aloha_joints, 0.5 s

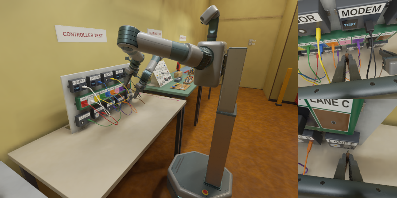R joints 93 1 -122 94 -122 64 -71, 657 66 79, 50 -1 -87, -1 -100 0, 10. L joints 114 49 -123 126 -118 64 -94, 618 259 242, 50 1 -87, 2 -100 0, 10. Torso joints 780. Base. Camera -107 1194 564, 45 -82 -35, -88 -48 1
[1.992, 0.859, -2.142, 2.200, -2.054, 1.113, -1.644, 0.08, 1.627, 0.023, -2.122, 1.642, -2.138, 1.116, -1.248, 0.08, 0.780, 0.000, 0.000, 0.000]

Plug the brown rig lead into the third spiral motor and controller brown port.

[1.989, 0.858, -2.142, 2.195, -2.053, 1.101, -1.660, 0.00, 1.620, 0.022, -2.125, 1.628, -2.142, 1.106, -1.255, 0.00, 0.780, 0.000, 0.000, 0.000]
